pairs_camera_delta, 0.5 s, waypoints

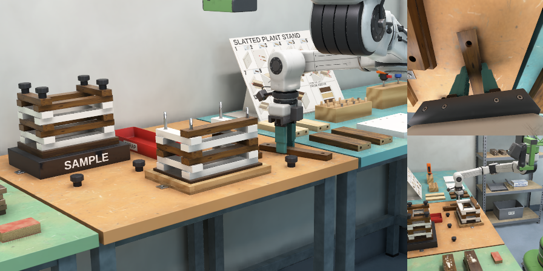R 220 31 1828, 3 97 23, 63 -20 75, 29. Base. Camera 1280, -3 -97 -23

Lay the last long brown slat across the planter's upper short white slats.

position x=-14 y=-78 z=-26 rotation rx=-0.3 ry=-10.7 rz=-2.5 grip=-29 | base forward=+0 left=+0 turn_left=+0.0
